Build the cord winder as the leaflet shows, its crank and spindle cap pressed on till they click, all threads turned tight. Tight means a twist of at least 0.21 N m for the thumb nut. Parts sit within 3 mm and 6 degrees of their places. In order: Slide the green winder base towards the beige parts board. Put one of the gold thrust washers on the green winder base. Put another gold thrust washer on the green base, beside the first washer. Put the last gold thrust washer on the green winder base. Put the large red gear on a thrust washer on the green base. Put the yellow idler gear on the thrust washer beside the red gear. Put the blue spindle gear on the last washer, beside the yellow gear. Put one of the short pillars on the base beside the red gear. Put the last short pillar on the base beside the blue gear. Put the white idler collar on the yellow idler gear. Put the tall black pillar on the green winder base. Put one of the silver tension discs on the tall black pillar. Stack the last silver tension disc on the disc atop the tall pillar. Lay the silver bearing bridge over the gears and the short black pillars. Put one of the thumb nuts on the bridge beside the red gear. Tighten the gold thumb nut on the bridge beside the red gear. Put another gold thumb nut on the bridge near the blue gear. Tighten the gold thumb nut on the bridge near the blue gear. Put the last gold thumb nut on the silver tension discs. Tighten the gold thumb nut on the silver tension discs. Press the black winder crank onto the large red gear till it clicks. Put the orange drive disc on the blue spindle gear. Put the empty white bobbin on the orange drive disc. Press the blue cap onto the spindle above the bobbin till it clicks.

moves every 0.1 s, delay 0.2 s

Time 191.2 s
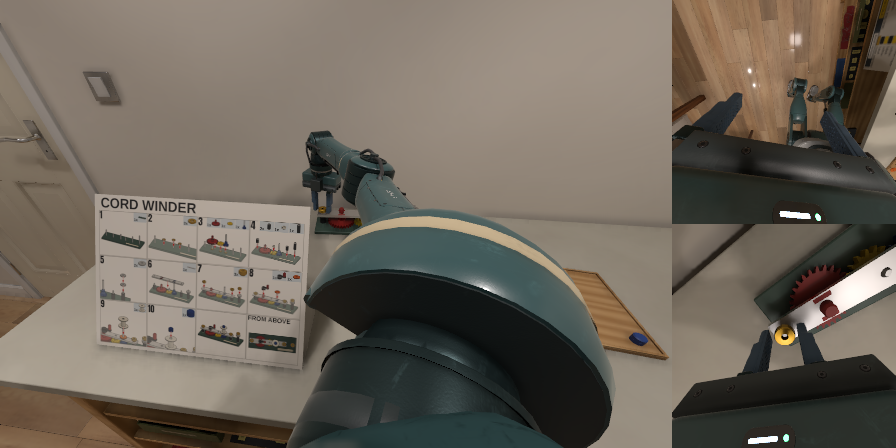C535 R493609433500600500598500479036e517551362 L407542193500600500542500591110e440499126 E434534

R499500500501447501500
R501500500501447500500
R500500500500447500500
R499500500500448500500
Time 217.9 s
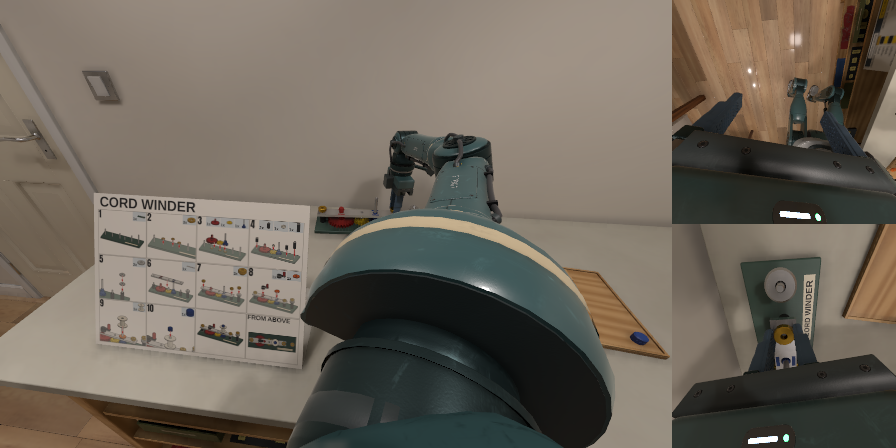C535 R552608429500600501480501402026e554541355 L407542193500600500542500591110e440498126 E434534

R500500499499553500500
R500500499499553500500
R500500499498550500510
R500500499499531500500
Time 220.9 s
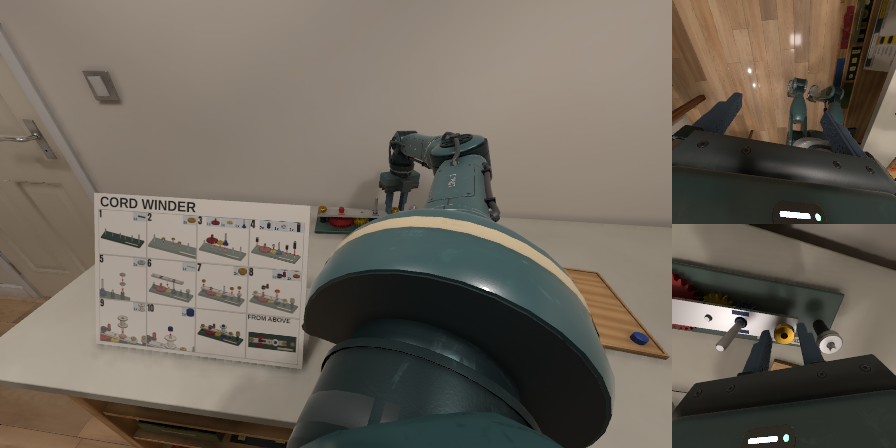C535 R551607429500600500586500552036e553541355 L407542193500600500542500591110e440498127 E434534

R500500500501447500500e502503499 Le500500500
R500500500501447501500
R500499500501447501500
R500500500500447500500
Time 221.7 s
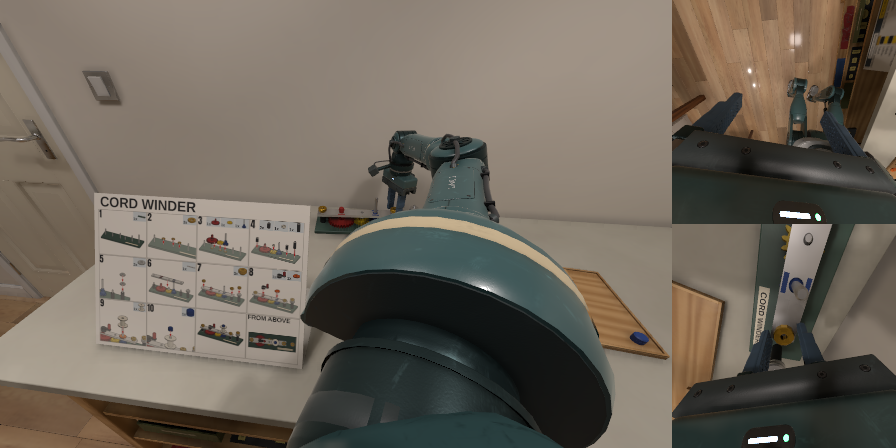C535 R551608429500600500443500582036e553541355 L407542193500600500542500591110e440498126 E434534

R499500500501451500480
R500500500501469500500
R501500500500492500500
R500500500499520500500
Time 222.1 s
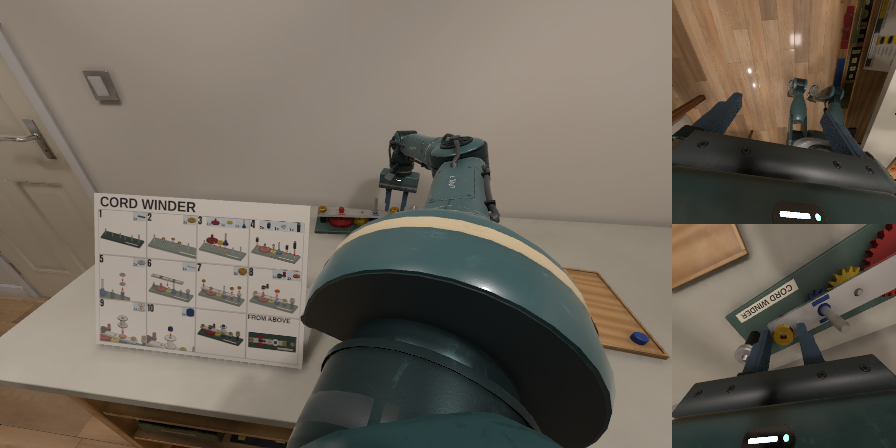C535 R551607429500600501402500521031e554541355 L407542193500600500542500591110e440498126 E434534

R500500500499543500500
R500500500499552499500
R500500500499554499500
R500500500499553499500
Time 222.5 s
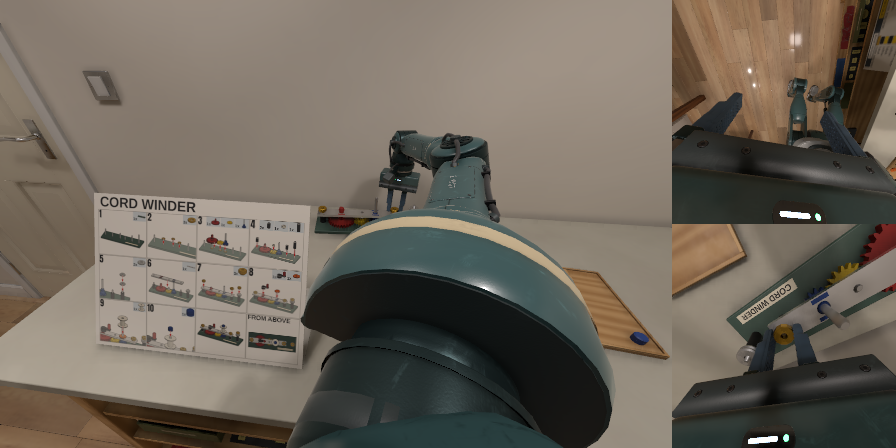C535 R551607429500600500424500565026e553541355 L407542193500600500542500591110e440498127 E434534

R500500500499553499500
R500500499499553500500
R500500499499553500500
R500500499499553499500
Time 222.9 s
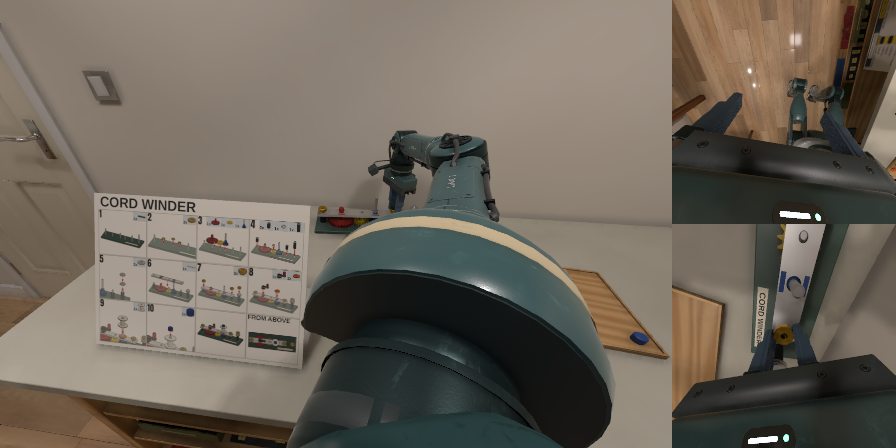C534 R551607429500600500486500599026e553541355 L407542193500600500542500591110e440498127 E434534

R500500499499553499500
R500500499498553500500
R500500499498554500500
R500500499499553500500e500504500 Le500500500
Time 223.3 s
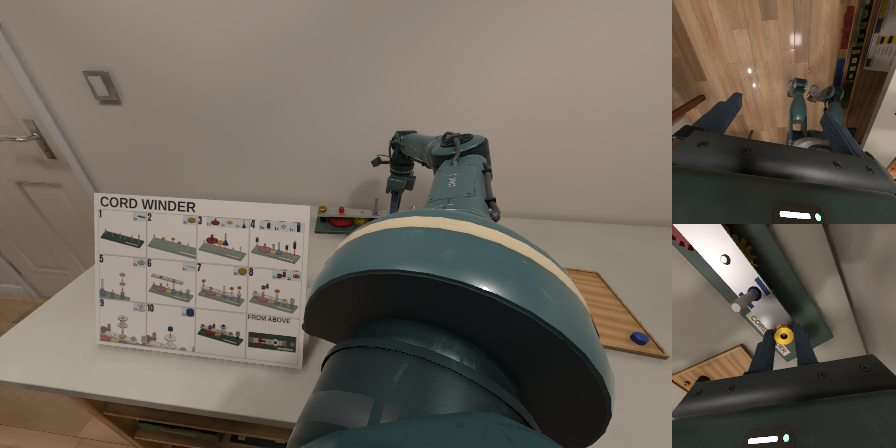C535 R551607429500600501570499571026e553541355 L407542193500600500542500591110e440498126 E434534

R500500499499553500500
R500500499499554500500
R500500499499554500500
R500500499499553500500
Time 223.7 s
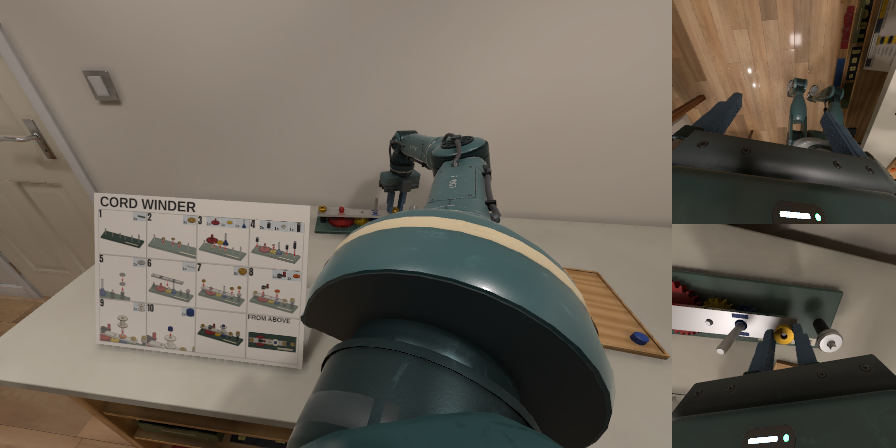C535 R551607429500600500600500508026e553541355 L407542193500600500542500591110e440498126 E434534

R500500499498553500500
R500500499498554500500
R500500499499553499500
R500500499499553499500
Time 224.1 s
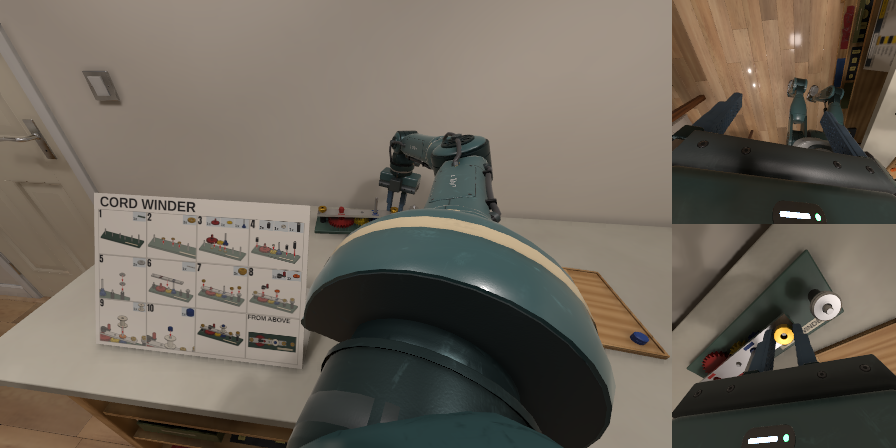C535 R551607429500600500574501432026e553541355 L407542193500600500542500591110e440498126 E434534

R500500499498553500500
R500500499498554500500
R500500499498554499500
R500500499498553499500
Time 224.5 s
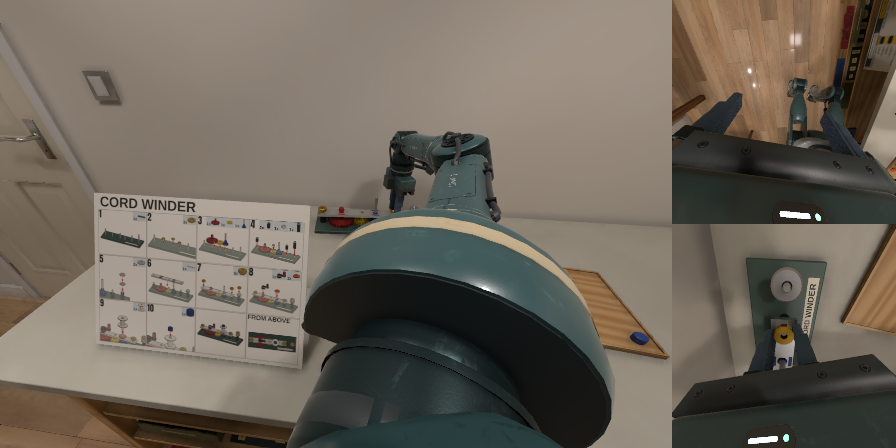C535 R551607429500600501490501400026e553540355 L407542193500600500542500591110e440498127 E434534

R500500499499553500500
R500500499499554500500
R500500499499550500510
R500501499499531500500
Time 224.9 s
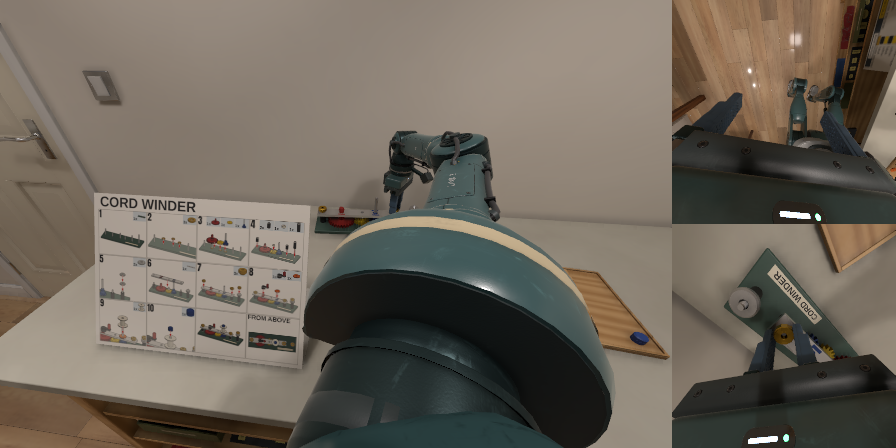C535 R551607429501600501421501439026e553540355 L407542193500600500542500591110e440498126 E434534

R500501500499511500500
hold
hold
R500500500500500500500
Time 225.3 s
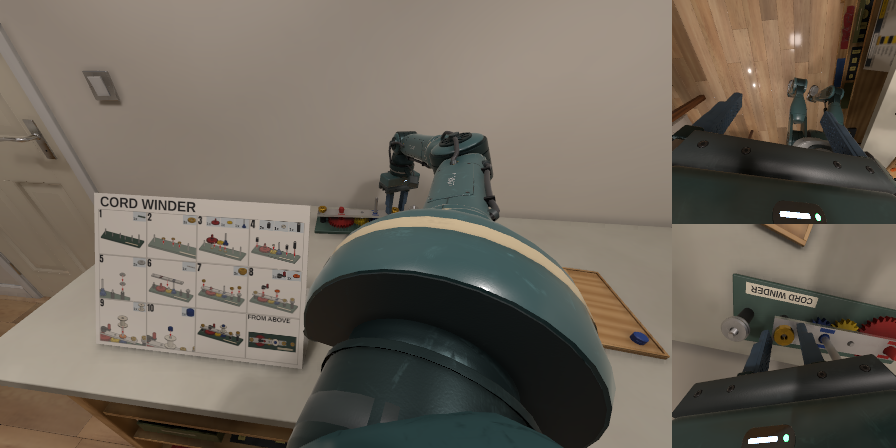C535 R551607429501600500407501463036e553540355 L407542193500600500542500591110e440498127 E434534

hold
R500500500500496500500
R500500500500477501500
R500500500501458501500
R500500500501449501500
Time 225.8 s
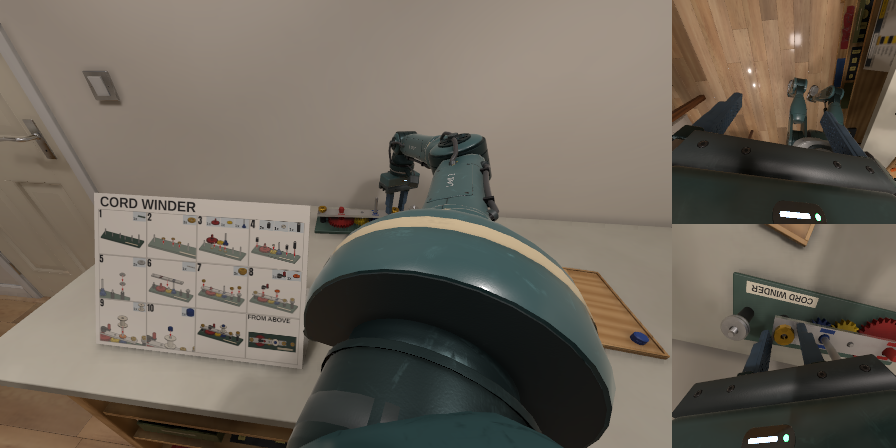C535 R551607429500600500414500450036e553540355 L407542193500600500542500591110e440498127 E434534

R500500500501447500500
R499500500501447500500
R500500500501447501500
R500500500501446501500
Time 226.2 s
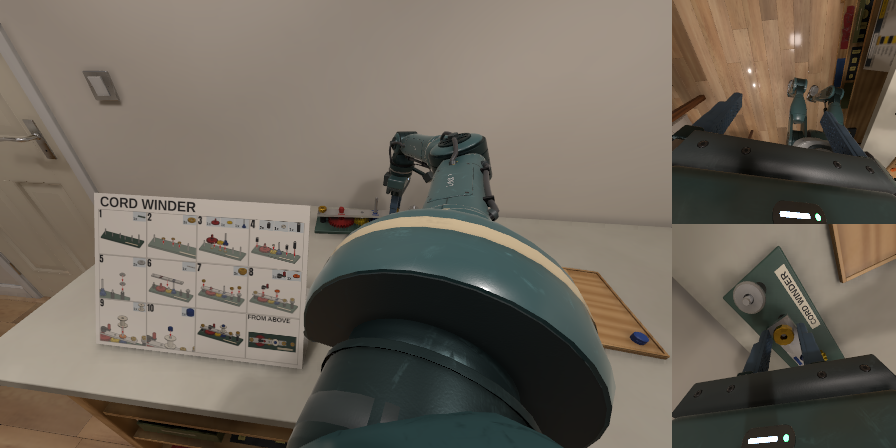C535 R551607429500600501486500401036e553540355 L407542193500600500542500591110e440498127 E434534

R500500500501447500500
R500500500501447500500
R500500500501446500500
R500500500500447501500
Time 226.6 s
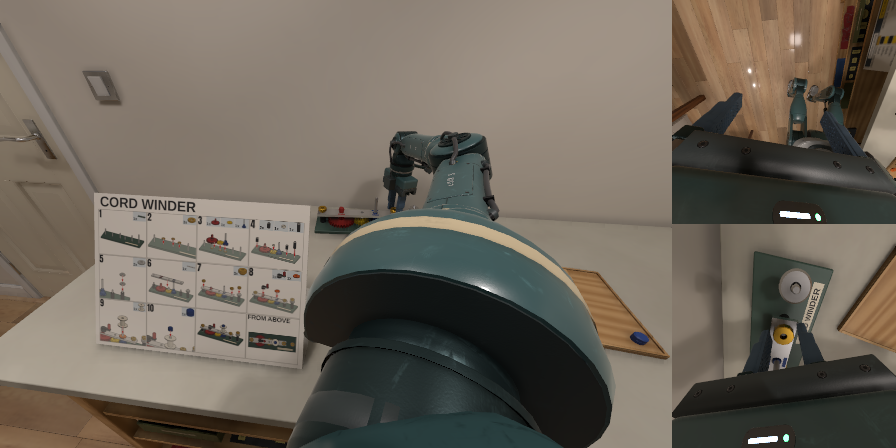C535 R551607429500600500554501416036e553540355 L407542193500600500542500591110e440498127 E434534

R500500500500447501500
R500500500501446501500
R500499500502447500500
R500500500501447500500
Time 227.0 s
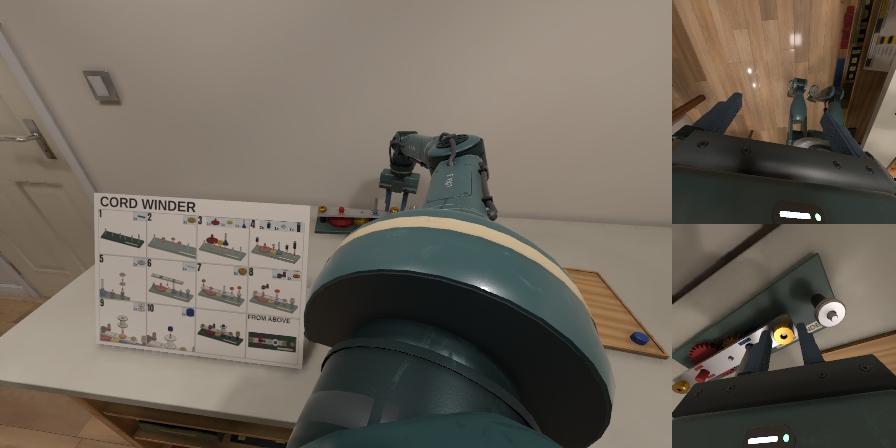C535 R551607429499600500598500483036e552541355 L407542193500600500542500591110e440498126 E434534

R500500500500447501500
R500500500501447501500
R501500500501447501500
R500500500501447500500
